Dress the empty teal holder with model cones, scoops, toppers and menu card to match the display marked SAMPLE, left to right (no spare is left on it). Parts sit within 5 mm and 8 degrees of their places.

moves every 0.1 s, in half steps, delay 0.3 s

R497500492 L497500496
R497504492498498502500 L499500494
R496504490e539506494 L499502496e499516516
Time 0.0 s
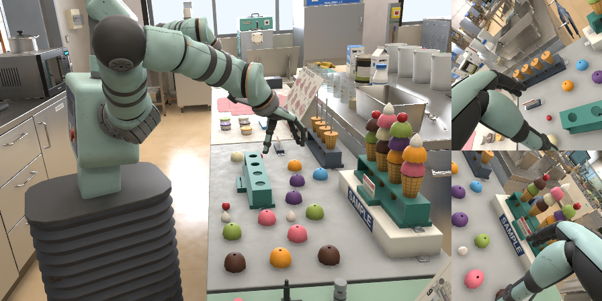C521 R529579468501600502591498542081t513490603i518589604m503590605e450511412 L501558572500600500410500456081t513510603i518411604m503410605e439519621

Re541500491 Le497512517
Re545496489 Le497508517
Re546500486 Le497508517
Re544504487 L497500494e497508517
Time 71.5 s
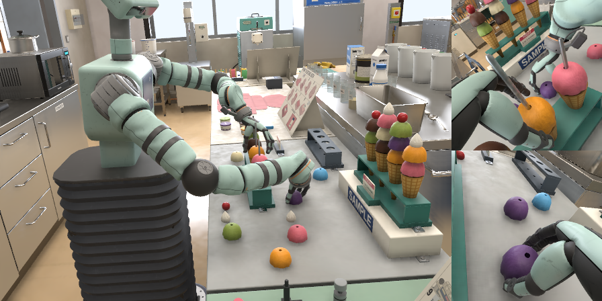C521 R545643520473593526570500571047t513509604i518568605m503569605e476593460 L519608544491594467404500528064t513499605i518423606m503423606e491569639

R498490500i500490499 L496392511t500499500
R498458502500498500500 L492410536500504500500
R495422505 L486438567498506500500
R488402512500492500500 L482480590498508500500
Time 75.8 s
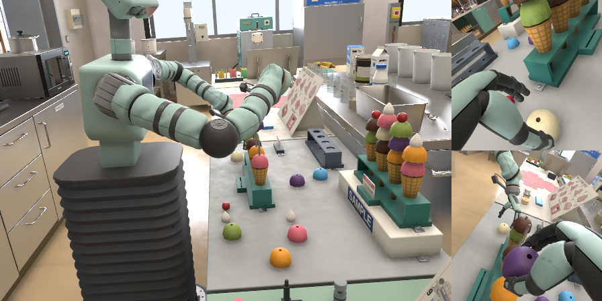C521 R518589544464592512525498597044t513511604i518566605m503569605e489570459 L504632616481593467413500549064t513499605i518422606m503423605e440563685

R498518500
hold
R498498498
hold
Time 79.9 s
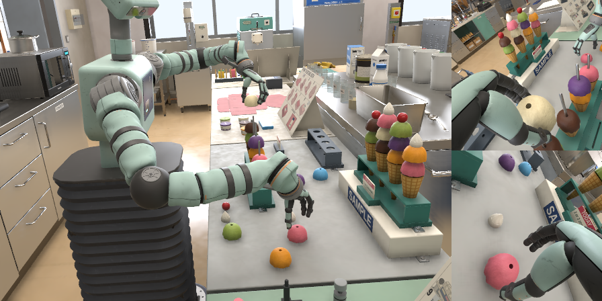C521 R538632469500600500570500572065t512501604i518578605m504578605e453585432 L520576577481593468413499549046t513493605i517435606m503435605e475548668

hold
hold
Lt502485499
hold
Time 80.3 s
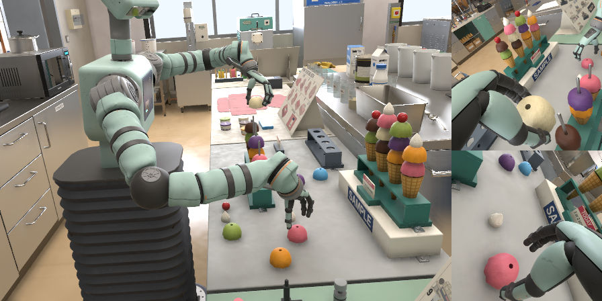C521 R538632469500600500570500572065t512501604i518578605m504578605e453585432 L523577571481593468413500549046t512493605i518435605m503435605e480549663

R498496502 L498498502
L499498504
R498496502 L497498505
L496498503
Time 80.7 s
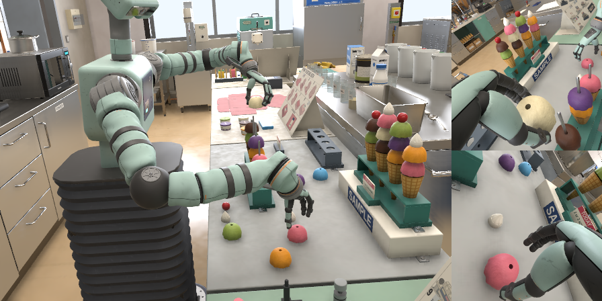C521 R538632469500600500570500572065t512501604i518578605m504578605e453585432 L523577571481593467413500549046t512493605i518435605m503435605e479549663

hold
hold
L486508478502498500500
L477516459
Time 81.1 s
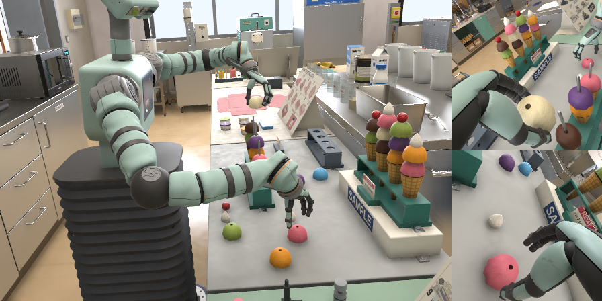C521 R538632470500600500570500572065t512501604i518578605m504578605e453585432 L523577571481593467413500549046t513493605i518435605m503435605e479549663

L480514463502500500500
L486508476
L492508489
L496516501
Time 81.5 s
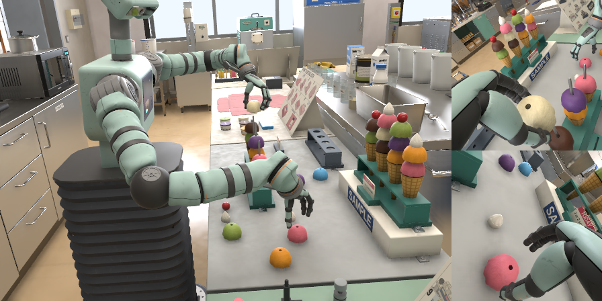C521 R538632470500600500570500572065t512501604i518578605m504578605e453585432 L520580566482593468413499549046t513493605i518435605m503435605e481550661

L496538503
R498496502 L498560502
L498568502
L498568502
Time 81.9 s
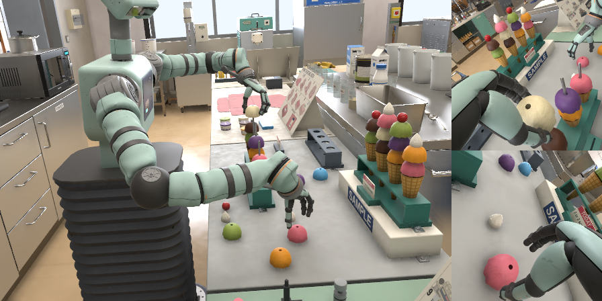C521 R538632470500600500570500572065t512501604i518578605m504578605e453585432 L519583563482593469413499549046t513493605i518435605m503435605e483552659

L498556502
L498538502
L496520501
hold
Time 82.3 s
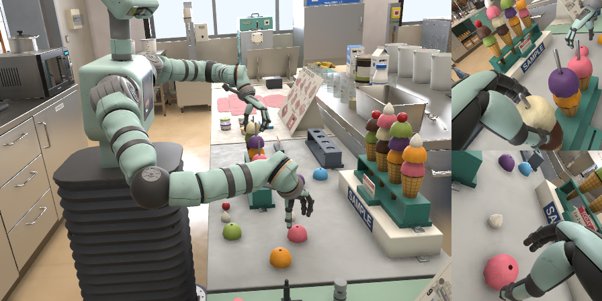C521 R538632470500600500570500572065t512501604i518578605m504578605e453585432 L519599563481593469413499549046t513493605i518435605m503435605e482561659

hold
hold
R498522502t500506500i499494500m500495500 L498496502500496500500t501493500i500504500m500503500
R496546503 L498496502500494498500t501500500i500501500m500501500
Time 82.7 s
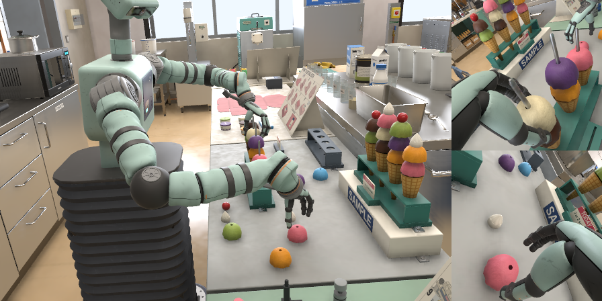C521 R538632470500600500570500572065t512501604i518578605m504578605e453585432 L519603563482593469413499549046t513493605i518435605m503435605e481565658

R496548503t500506500i500494500m500495500 Lt500501500i500499500m500499500
R498540502t500505500i500494500m500495500 Lt500501500i500498500m500498500
R498522500t500505500i500495500m500495500 Lt499501500i500498500m500497500
Rt500505500i500495500m500495500 Lt500502500i500497500m500497500
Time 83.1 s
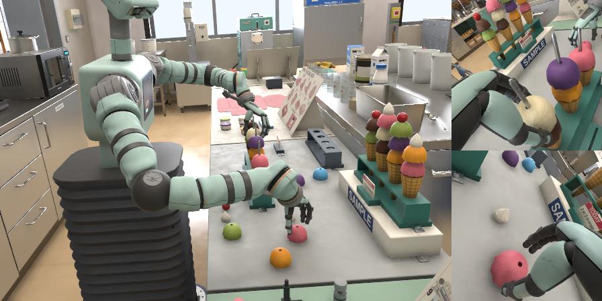C521 R538639470500600500570500572055t513505604i517573605m504573605e453587434 L519603564483593468411500546048t513495605i518435605m503435606e481565659

Rt500499500i500500501m500495500 Lt500504500i500493500m500492500
Rt500503500i500498500m499500500 L498490500t500502500i500493500
Rt501509500i500495500m500499500 L498454500500502500500t500499500m501495500
Rt501515499i500492499m500498500 L498416500
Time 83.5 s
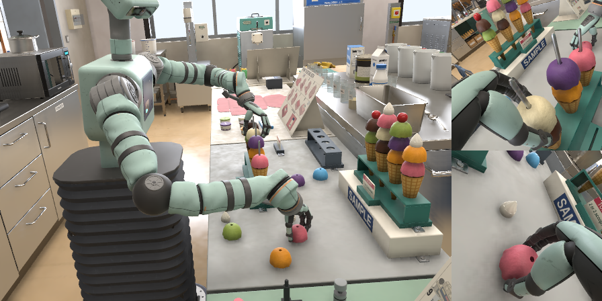C521 R538643470500600500570500572048t512508604i518569605m504569605e453590436 L519603564483593468411500546053t513497605i518432605m503431606e480565659

Rt501515498i500491499m500496499 L498394502
Rt501515498i500490499m500495499 L497390507
L496400527502500500500e492440515
R498490502 L496418553504498499500e476450528
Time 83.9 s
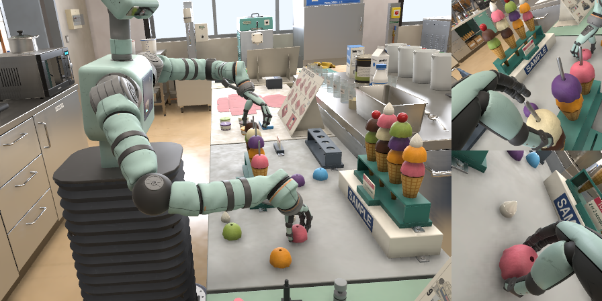C521 R538643470500600500570500572046t513510605i518568606m504569605e453590436 L519591564483593468412500547059t513497605i518426605m503425606e482559659

R498456502 L495454582508498497500
R498418502 L496488604509496494500
R497396505 L496506614509494494500
R497390505 L496510614511496494500
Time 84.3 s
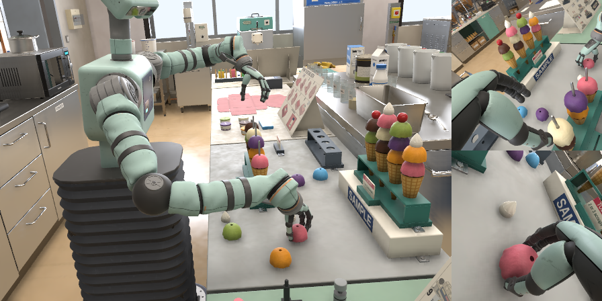C521 R538642470500600500570500572045t513510604i518568606m503568605e453590436 L519571571484594470411500546059t513496605i518426605m504425606e480545663

R498390511 L496510604511496494500
R497392521500496502500 L497508592510496496500
R494402537500494502500 L497506569508498499500
R493412556502490500500 L499502545506498499500
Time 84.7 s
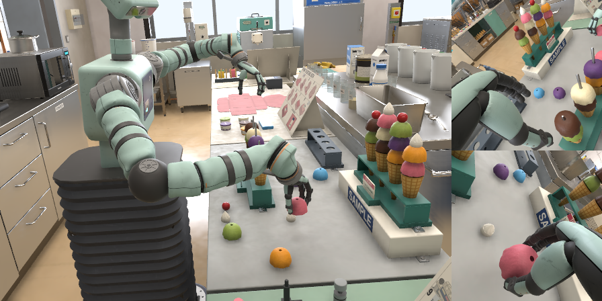C521 R538620470501600499570500572045t513510604i518568606m503568605e453580430 L518572595490597477410501543059t513496605i518426605m504425606e463541676

R492426574502488500500 L500500522
R490440589500486502500e548486523
R487452597500484502500e551496530
R486460602502482500500
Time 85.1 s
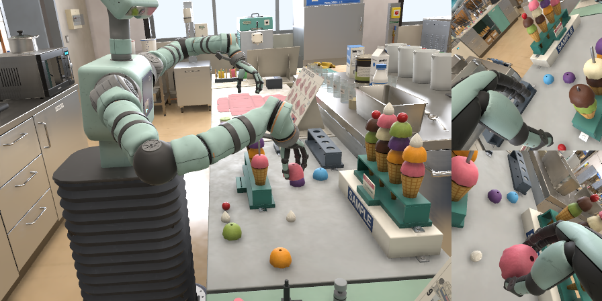C521 R536600480501600500566500575045t513510604i518568606m503568605e458569428 L518574609492598481409500541059t513496605i518426605m504425606e451538681

R486464602502482500500
R486466602502484500500
R486466602502484500500
R486464602500482500500
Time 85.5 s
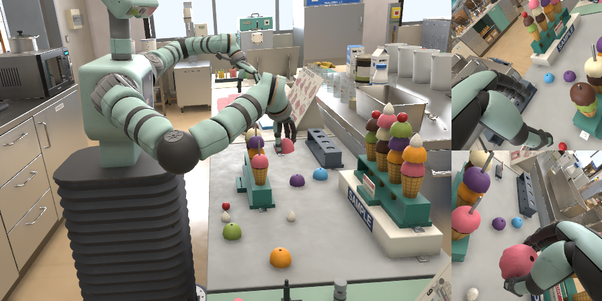C521 R534590502500600500556500583045t513510604i518568606m503568605e469566434 L518574609491598481409500541059t513496605i518426605m504425606e451538682

R488464601500482500500
R488466601502484500500e556492568
R486466602502484500500e552492573
R486466600502484500500e549486577
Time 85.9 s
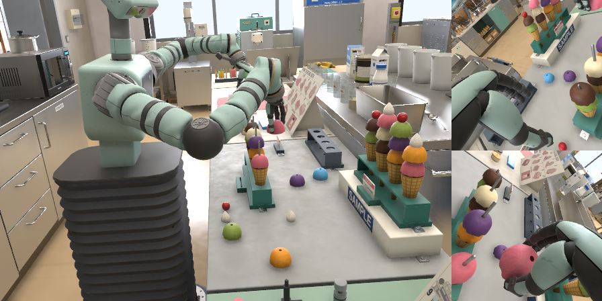C521 R531583524500600499545501589045t513510604i518568606m503568605e481564445 L518574609491598481409500541059t513496605i518426605m504425606e451538682

R486466600502484500500
R487470597502484498500
R488492575502486498500
R492514550502492500500
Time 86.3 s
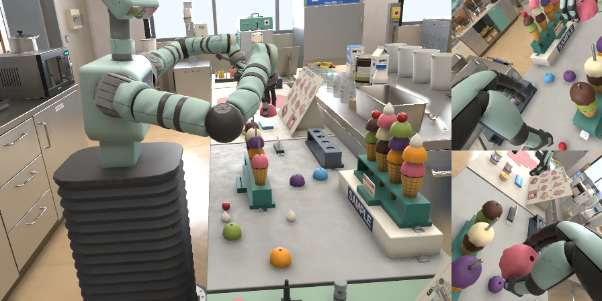C521 R528576547499600499533501594045t513510604i518568606m503568605e493560461 L518574609491598481409500541059t513496605i518426605m504425606e451538682

R495514521502496500500t500514498i499490498m501495499
R496504503
R497498496
hold
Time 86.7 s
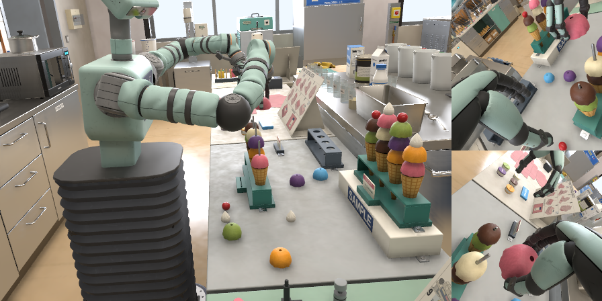C521 R526576562499600499525501597045t513510604i518568606m503568605e498559475 L518574609491598481409500541059t513496605i518426605m504425606e451538682

hold
hold
L497498496
R497498494
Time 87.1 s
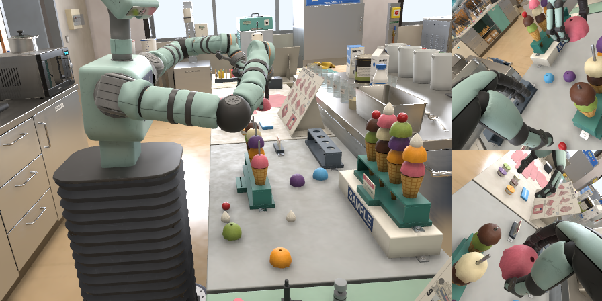C521 R526577562500600500525500597045t512510604i518568605m504568605e499559475 L518574609491598481409500541059t513496605i518426605m504425606e451538682

L497496496
hold
R498496498
hold
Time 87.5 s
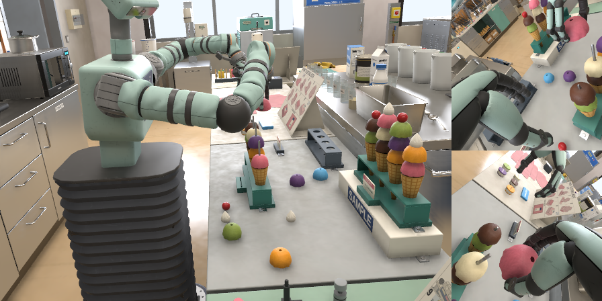C521 R526577562500600500525500597045t512510604i518568605m504568605e498559475 L518574609491598481409500541059t513496605i518426605m504425606e451538682

R484502503
R462512506
R455516507
R464512506
R480510503
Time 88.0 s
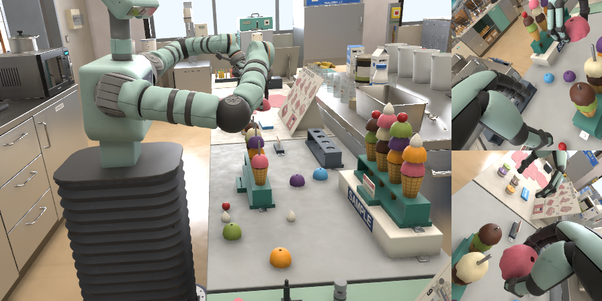C521 R525577562500600500525500597045t512510604i518568605m504568605e498560475 L518574609491598481409500541059t513496605i518426605m504425606e451538682

R492512499500500500500
R498524498
R498544498e490542502
R498552498
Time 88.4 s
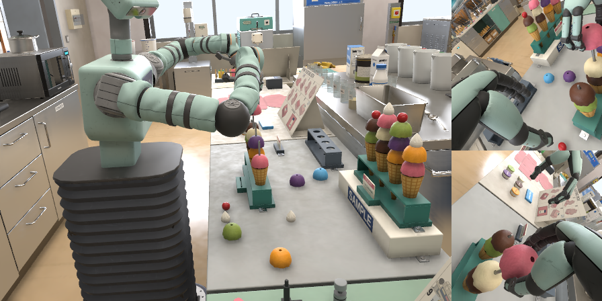C521 R518581564500600500525500597045t512510604i518568605m504568605e498562474 L518574609492598481409500541059t513496605i518426605m504425606e451538682

R498544498
R498528498
hold
hold
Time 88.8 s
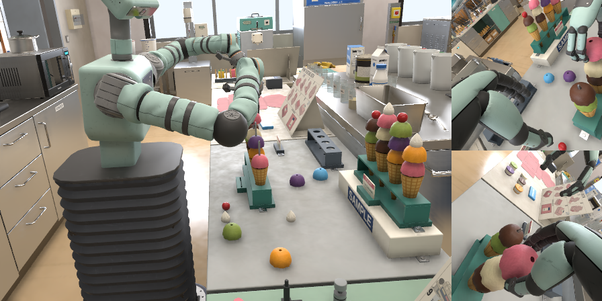C521 R518590564500600500525500597045t512510604i518568605m504568605e496569474 L518574609491598481409500541059t513496605i518426605m504425606e451538682

hold
R497498496500504500500t501507500i499495500m500498500
R497498496500508500500t499500500i500499500m500499500
Rt500499500i500501500m500501500
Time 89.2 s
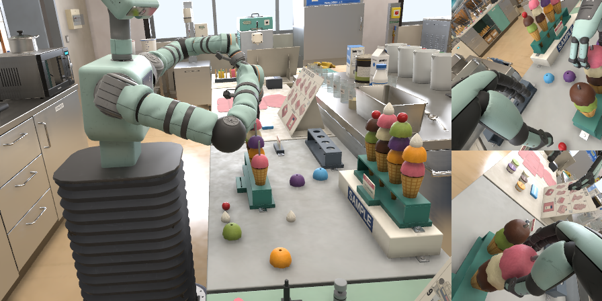C521 R518594564500600500525500597045t512510604i518568605m504568605e495572474 L518574609492598481409500541059t513496605i518426605m504425606e451538682

Rt500499500i500502500m500502500
Rt500499500i500502500m500503500
Rt500498500i500503500m500503500
Rt500493500i500508500m500508500
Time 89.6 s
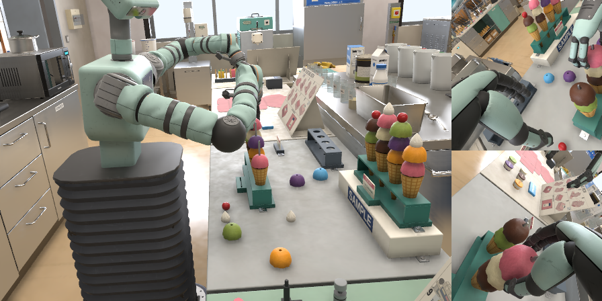C521 R518594564500600500528500596048t512508604i518569605m504568605e495571474 L518574609491598481409500541059t513496605i518426605m504425606e451538682

R498490498t501494500i500507500
R498456498500498500500
R497420496
R498402488500502500500
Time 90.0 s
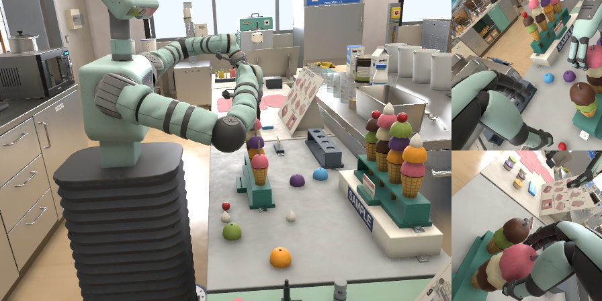C521 R518594564500600500528500596059t512504605i518575605m504575605e495572474 L518574609491598481409500541059t513496605i518426605m504425606e451538682

R498404476502508500500
R499438445502520500500e491462457
R501482417500530500500e475490433
R501516403500534500500e461508419
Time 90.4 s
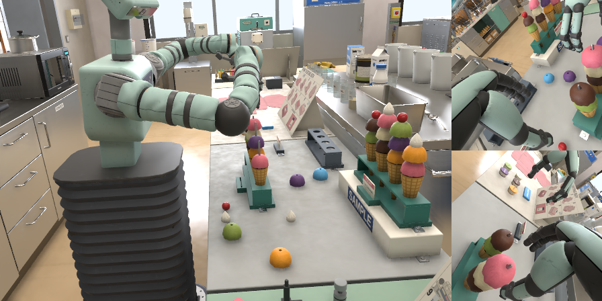C521 R518577562500600500529500596064t513501604i518578605m504578605e498561473 L518574609491598481409500541059t513496605i518426605m504425606e451538682

R500536401500536500500e452516417
R500544401498536500500e445518420
R500546401498536502500e439520425
R501544403500536502500
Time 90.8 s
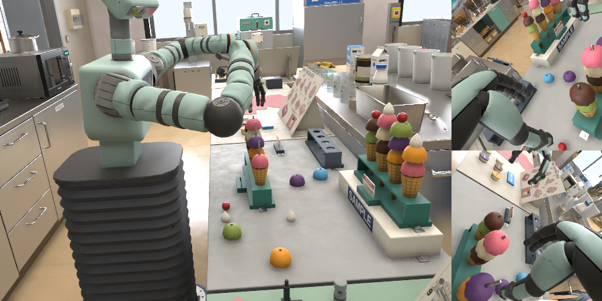C521 R519575545501600501550499587064t513501604i518578605m504578605e493557459 L518574609492598481409500541059t513496605i518426605m504425606e451538682

R501544403498536500500
R501542403498536500500
R501544405500536500500
R501544405500536500500
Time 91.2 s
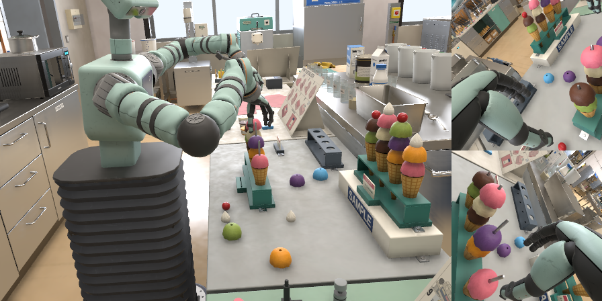C521 R520585523500600501572499570064t513501604i518578605m504578605e479561442 L518574609491598481409500541059t513496605i518426605m504425606e451538682

R501544403498536500500
R501544403498536500500
R501542405498536500500e437496472
R501542405498536500500
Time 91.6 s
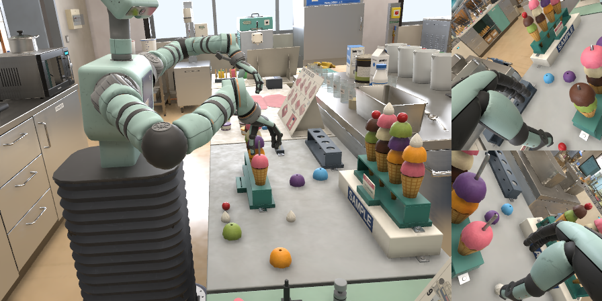C521 R521595502500600501588499548064t513501604i518578605m504578605e463561429 L518574609492598481409500541059t513496605i518426605m504425606e451538682

R501544405500538500500
R501544405500538500500
R501542405498536500500
R501542405498536500500
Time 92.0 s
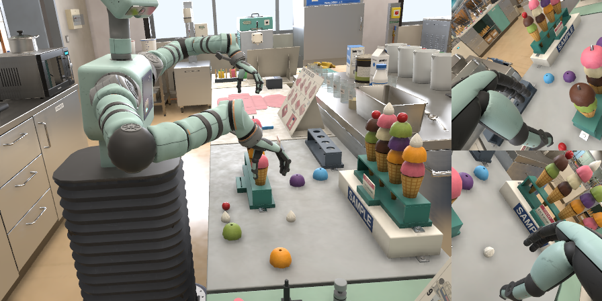C521 R522606481500600501598500522064t513501604i518578605m504578605e449559422 L518574609491598481409500541059t513496605i518426605m504425606e451538682

R501544407498536498500
R500552411498534498500
R499560421500530500500
R498562452500520500500
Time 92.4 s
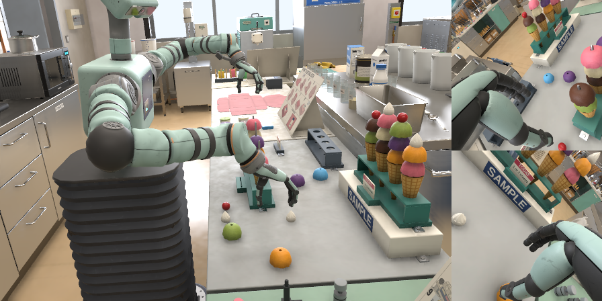C521 R523616459500600501600500494064t513501604i518578605m504578605e440556419 L518574609491598481409500541059t513496605i518426605m504425606e451538682

R499558480
R499534494
R498510500
hold
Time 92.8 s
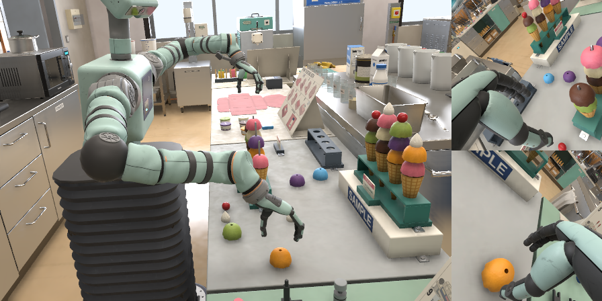C521 R523629445500600501597500476064t513501604i518578605m504578605e436561419 L518574608491598481409500541059t513496605i518426605m504425606e451538682

hold
hold
hold
R500496502
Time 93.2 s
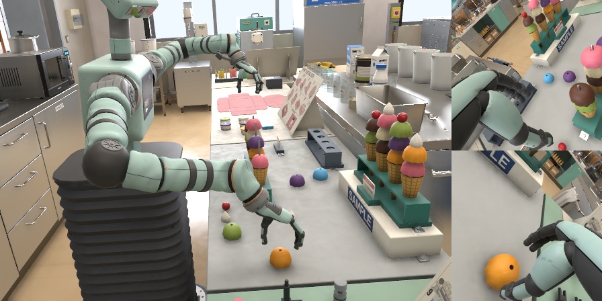C521 R523632445500600501597500476064t513501604i518578605m504578605e436565420 L518574609491598481409500541059t513496605i518426605m504425606e451538682

hold
R498496502
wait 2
R496522501500502500500t500503500i500496500m500497500
R496544501498502500500t500505500i500494500m500495500
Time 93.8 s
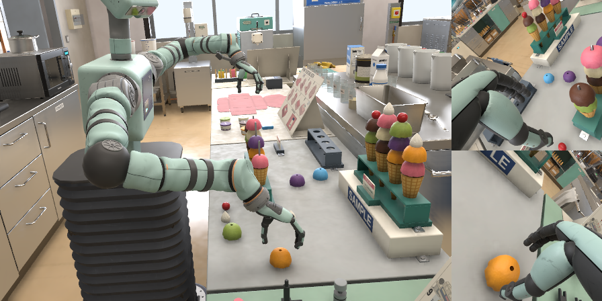C521 R523632445500600500597500476064t513501604i518578605m504578605e436565420 L518574609491598481409500541059t513496605i518426605m504425606e451538682

R496548501t500505500i500494500
R498540500t500505500i500494500m500495500
R498522500t500505500i500494500m500495500
Rt500505500i500494500m500495500
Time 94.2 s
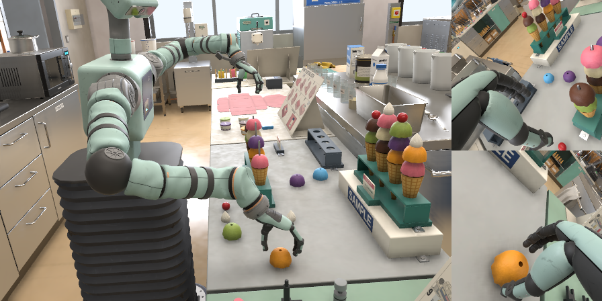C521 R523639445500600500597500475057t513504604i518573605m504575605e436569421 L518574609491598481409500541059t513496605i518426605m504425606e451538682

Rt500499500i500500501m500495500
Rt500499500m500495500
Rt500502500i500498500m499500500
Rt500509500i500494499m499500500
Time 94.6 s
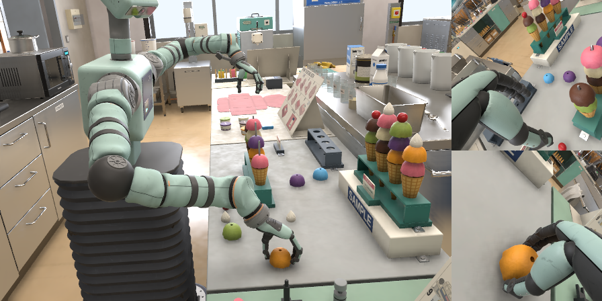C521 R523643445500600500597500475048t513508604i518568605m504569605e436573422 L518574609491598481409500541059t513496605i518426605m504425606e451538682

Rt501515499i499491499m500498500
Rt501516498i499491499m500496499
Ri499490499m500495499
R498490502
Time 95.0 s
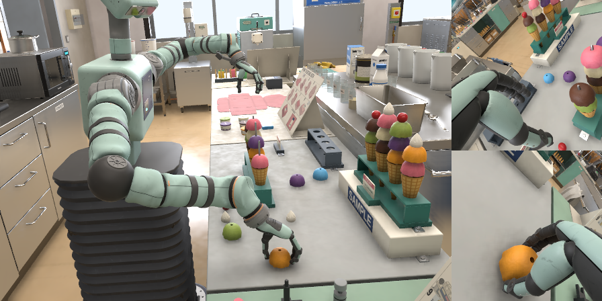C521 R523643445500600500597500475047t513508605i518568605m503568605e436573422 L518574609491598481409500541059t513496605i518426605m504425606e451538682

R499458504
R499426508500498500500m501495499
R498410527500492500500
R498410551500484500500
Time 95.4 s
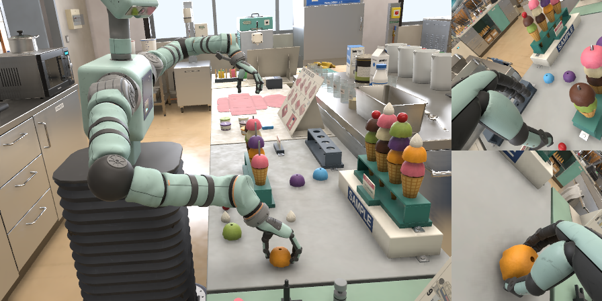C521 R523642446500600500597500475046t513510604i517568605m503568605e436573422 L518574609491598481409500541059t513496605i518426605m504425606e451538682

R499420571500478500500
R502430585500474502500
R500436589500472502500
R500438591502470500500
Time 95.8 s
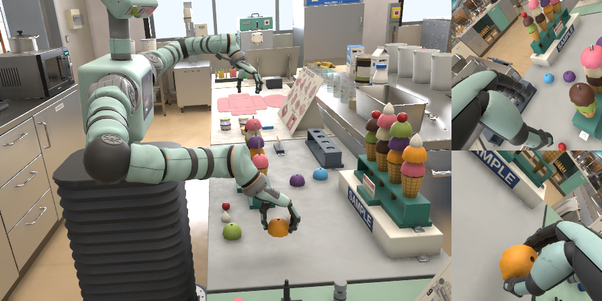C521 R523624453501600499599499483046t513510604i517568605m503568605e437562419 L518574609491598481409500541059t513496605i518426605m504425606e451538682

R500438591502470500500
R500436591500470500500t500514498
R500436591500472500500
R500438591502472502500
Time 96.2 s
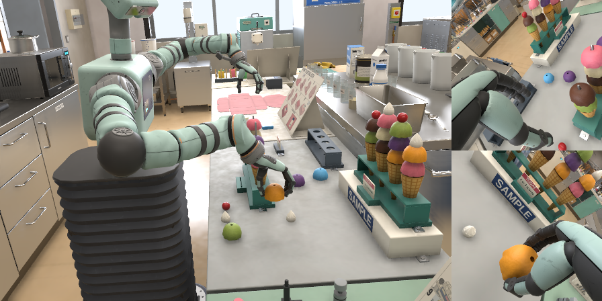C521 R523610473500600499600500504046t513510604i517568605m504568605e444560421 L518574609491598481409500541059t513496605i518426605m504425606e451538682

R500438591502470502500
R499438591500470500500
R499436591502472500500
R500442585502474500500
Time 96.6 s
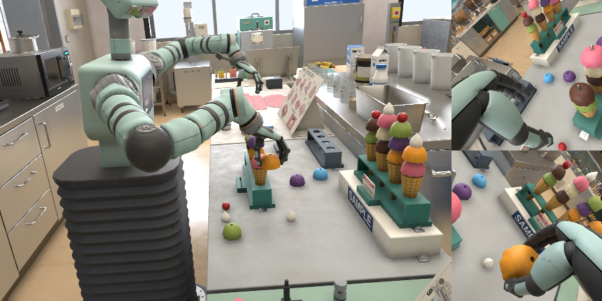C521 R523597493500600499597500526046t512510604i517568605m504568605e456560425 L518574609491598481409500541059t513496605i518426605m504425606e451538682

R499470569502478500500
R500496551500482500500
R498504527
R497500507502498500500
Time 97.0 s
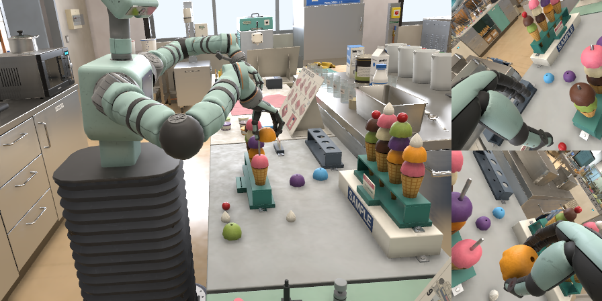C521 R523585512500600499589500545046t512510604i517568605m504568605e471558434 L518574609491598481409500541059t513496605i518426605m504425606e451538682

hold
hold
hold
hold
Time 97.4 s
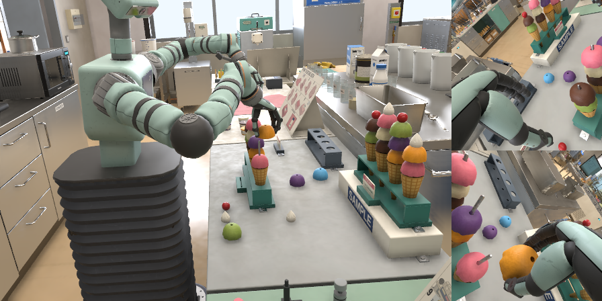C521 R523586517500600500586500550046t512510604i517568605m504568605e476560438 L518574609491598481409500541059t513496605i518426605m504425606e451538682

hold
R498498498
hold
R498498498
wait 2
R485508521
R474516541
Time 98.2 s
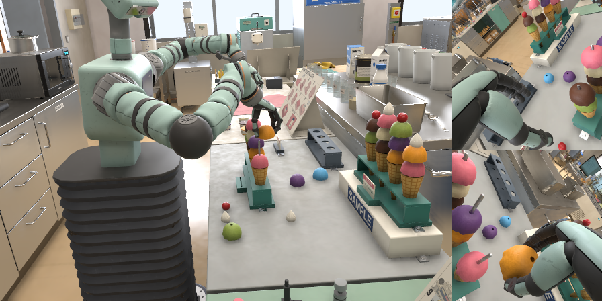C521 R523586517500600500586500550046t512510604i517568605m504568605e476560438 L518574609491598481409500541059t513496605i518426605m504425606e451538682

R477514536
R485508523
R491510509
R494516501
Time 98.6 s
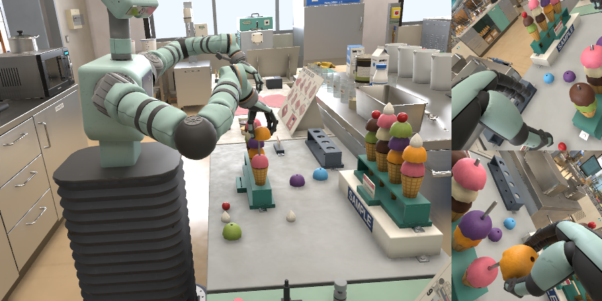C521 R520589522500600500586500550046t512510604i517568605m504568605e478561440 L518574609491598481409500541059t513496605i518426605m504425606e451538682

R496534499e492536501
R498550498
R500550498
R498538498
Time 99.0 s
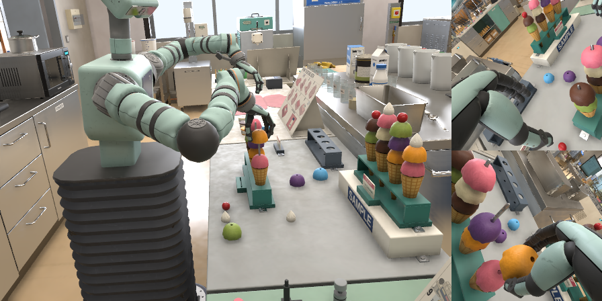C521 R519593524500600500586500550046t512510604i517568605m504568605e479564442 L518574609491598481409500541059t513496605i518426605m504425606e451538682

R496520499
hold
hold
hold
